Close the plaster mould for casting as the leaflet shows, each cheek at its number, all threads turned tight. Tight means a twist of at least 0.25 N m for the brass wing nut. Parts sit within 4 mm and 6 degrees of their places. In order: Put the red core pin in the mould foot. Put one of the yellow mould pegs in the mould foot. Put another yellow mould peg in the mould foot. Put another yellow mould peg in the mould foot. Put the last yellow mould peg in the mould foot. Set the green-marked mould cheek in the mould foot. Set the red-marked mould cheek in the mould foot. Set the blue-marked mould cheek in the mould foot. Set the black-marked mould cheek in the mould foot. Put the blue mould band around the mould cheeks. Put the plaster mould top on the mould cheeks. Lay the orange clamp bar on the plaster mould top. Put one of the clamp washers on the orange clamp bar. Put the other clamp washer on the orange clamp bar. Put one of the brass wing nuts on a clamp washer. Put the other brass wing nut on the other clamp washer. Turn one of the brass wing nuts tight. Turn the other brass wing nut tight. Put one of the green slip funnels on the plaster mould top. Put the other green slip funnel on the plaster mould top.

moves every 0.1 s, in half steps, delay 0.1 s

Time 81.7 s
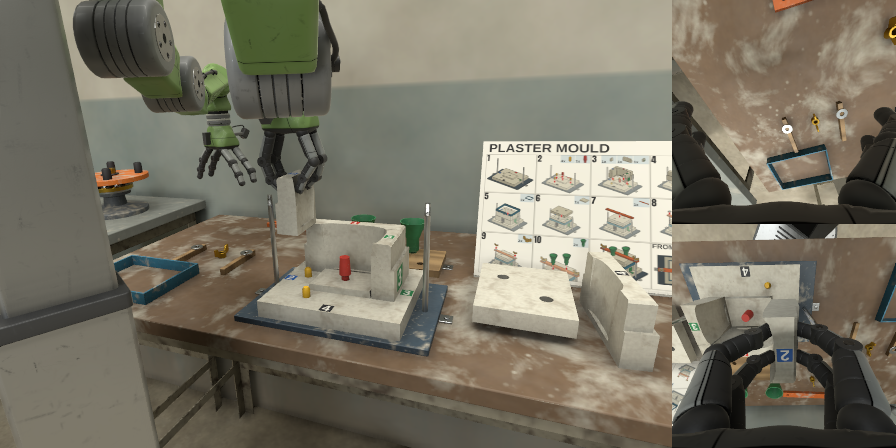C517 R482539430500600500407500537019t518482646i518518645m482518646r482483646e489494355 L426551526500600500575500434126t518598629i518401631m482402632r482598631e428491449

R508578506
R507564504
R503544499
R499520497
R499504497
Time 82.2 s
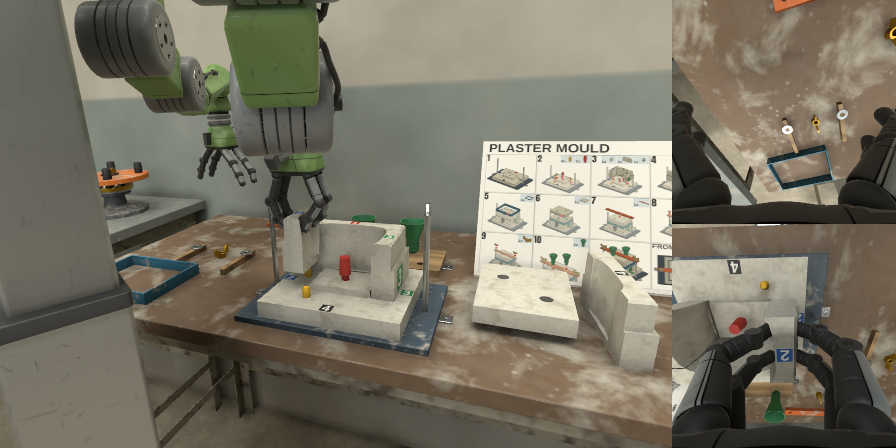C517 R483554431500600499407500537019t518482646i518518645m482518646r482483646e489501355 L426551526500600500575500434126t518598629i518401631m482402632r482598631e428491449

hold
hold
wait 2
L503498495
hold
hold
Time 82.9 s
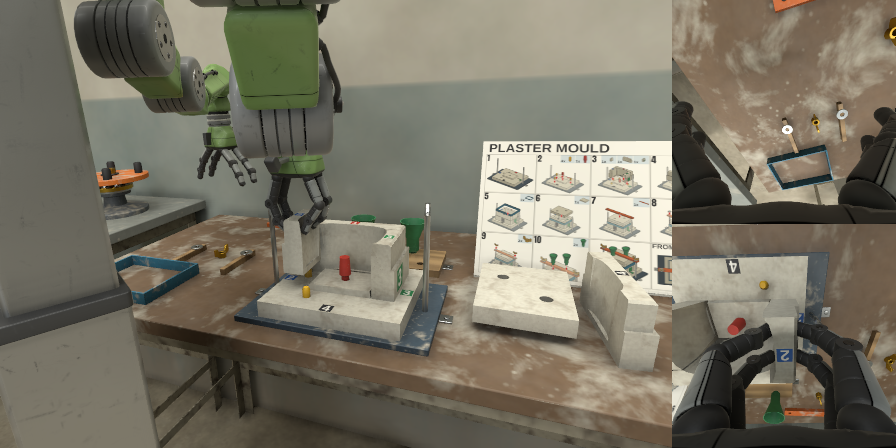C517 R483554431500600500407500537019t518482646i518518645m482518646r482483646e489501355 L426551526500600500575500433126t518598629i518401631m482402632r482598631e428491449

Re500520500
Re500520500 L499498497
hold
hold
R503508499500502500500
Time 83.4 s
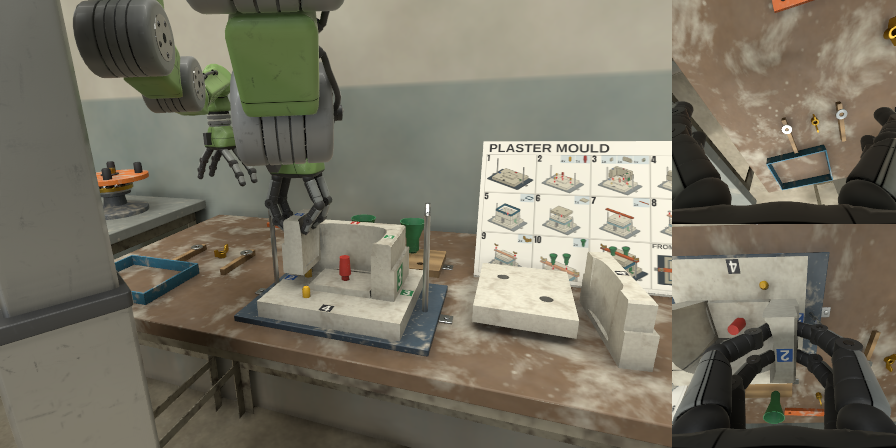C517 R483554431500600500407500537019t518482646i518518645m482518646r482483646e489503355 L426551526500600500575500434126t518598629i518401631m482402632r482598631e428491449

R505516503499502497500
R506520501
R503518499
R500522496
R499522497
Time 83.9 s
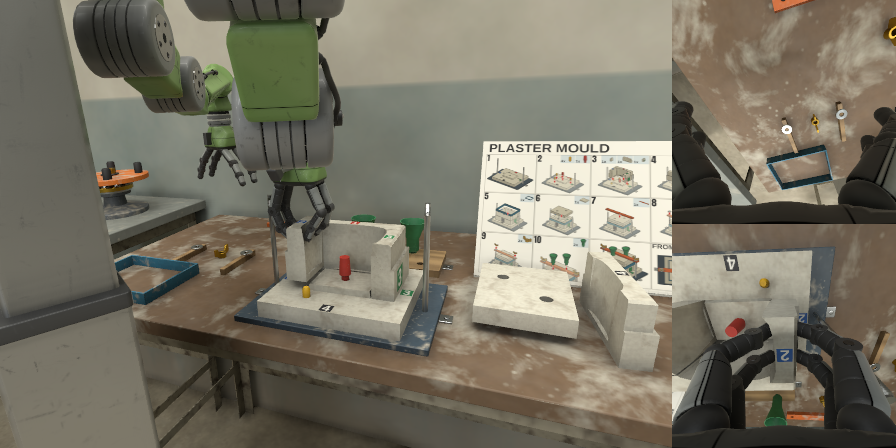C517 R484559432501600499407501537019t518482646i518518645m482518646r482483646e489505356 L426551526500600500575500434126t518598629i518401631m482402632r482598631e428491449

R499516497
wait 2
Rt501526487i499463479m499463478r499537479
R500502496t500509497i500486495m500486495r500514495
Rt500499500i500500501m500500501r500500501
Rt500499500i500501500m500501500r500499500
Rt500499500i500501500m500501500r500499500
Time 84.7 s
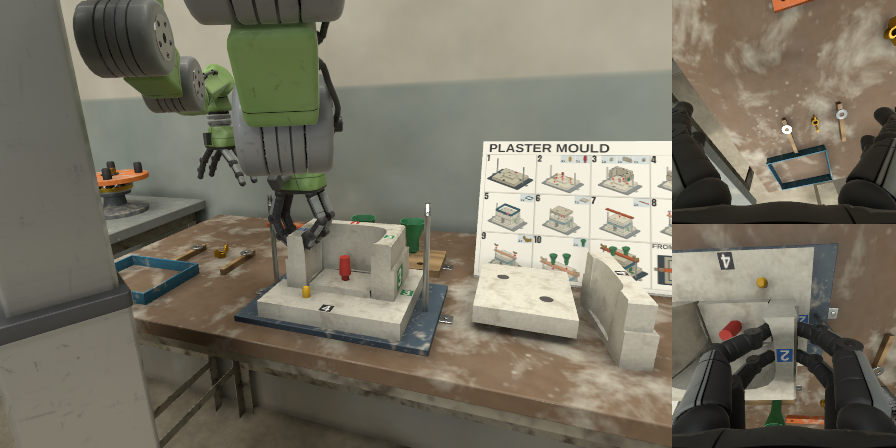C517 R484561432501600500407501537023t518480646i518519646m482519647r482481647e489506356 L426551526500600500575500434126t518598629i518401631m482402632r482598631e428491449

Rt500499499i500501499m500501499r500499499
Rt500495500i500505500m500505500r500494500
Rt500493500i500506500m500506500r500493500
Rt500495500r500495500
R499498497t500498500r500498500
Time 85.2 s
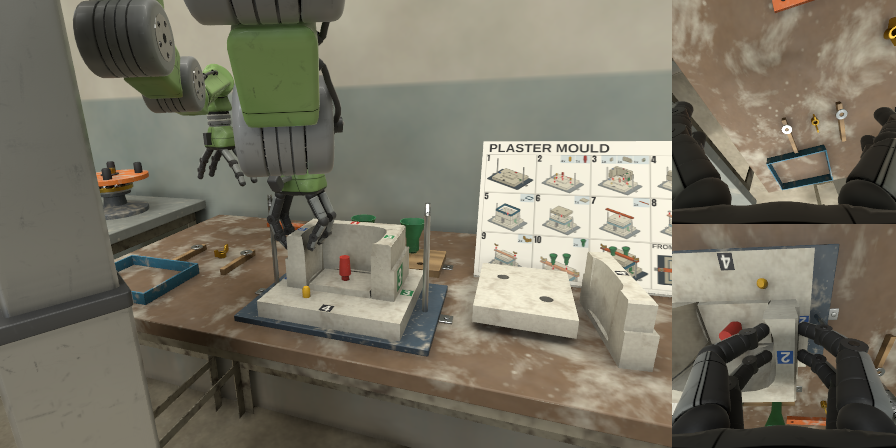C517 R484562432501600499407501537035t518474646i518525646m482525646r482475646e489506355 L426551526500600500575500434126t518598629i518401631m482402632r482598631e428491449

R499496497
R499484497
R501472498t500500501
R501466498
R502464496t500497500i500503500m500503500r500497500
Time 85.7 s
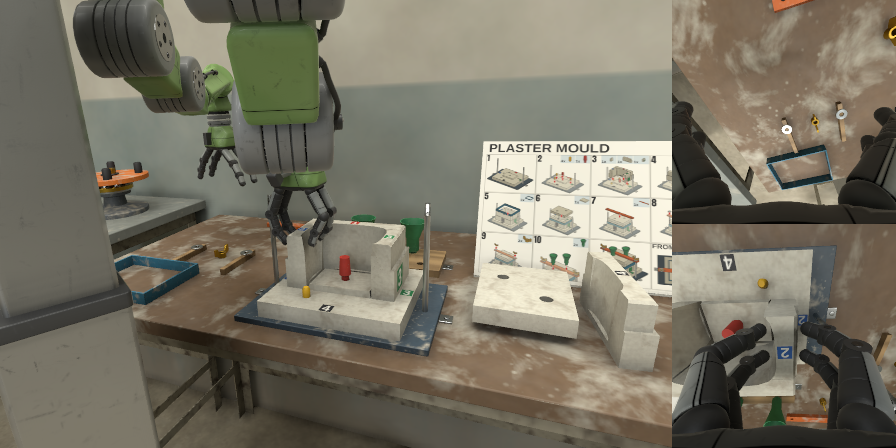C517 R484558432501600500407501537037t518473646i518526646m482527646r482474646e489505356 L426551526500600500575500434126t518598629i518401631m482402632r482598631e428491449

R512464495
R530468495499496502500
R556478490499492502500
R583486486500490500500
R604490485502490501500
